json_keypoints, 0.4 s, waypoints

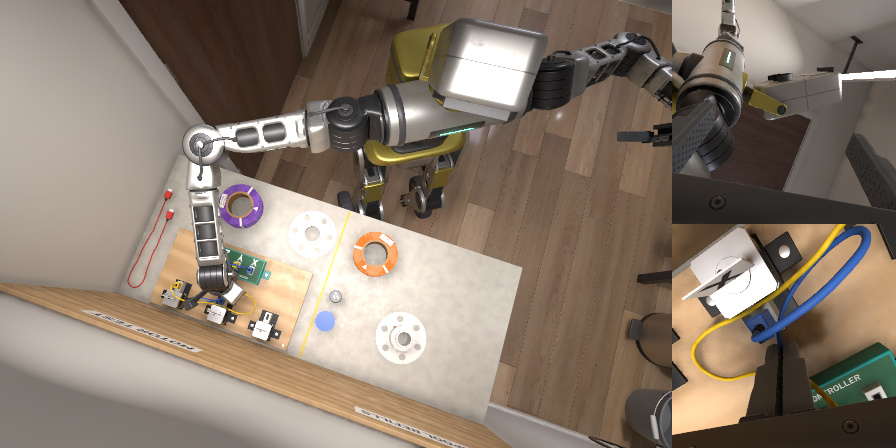R 303 -601 46, 9 -11 -99, -76 -65 0, 2. L 213 363 413, -11 -97 23, 32 19 93, 110. Base. Camera 423 -321 1187, -20 4 -98, 21 98 -1
{"right": {"points": [292.4, -588.1, 164.4, 311.3, -593.8, 45.5, 294.6, -607.9, 45.5]}, "left": {"points": [225.9, 479.1, 385.6, 234.3, 375.2, 473.6, 192.1, 350.9, 353.1]}, "base": [0.0, 0.0, 0.000]}

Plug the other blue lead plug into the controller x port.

{"right": {"points": [280.1, -605.0, 159.6, 298.9, -609.1, 40.8, 285.2, -623.7, 40.8]}, "left": {"points": [226.1, 479.0, 386.0, 234.5, 375.1, 474.0, 192.3, 350.9, 353.5]}, "base": [-0.4, 0.1, 0.000]}
